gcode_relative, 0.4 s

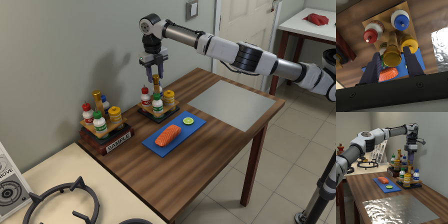R 849 283 179, -1 0 -100, -28 -96 0, 41. Base. Camera 207 989 735, 50 -61 -62, -79 -61 -5

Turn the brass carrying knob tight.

G91 G1 X0.0 Y0.0 Z0.0 A0.0 B0.0 C-0.4 S21.4
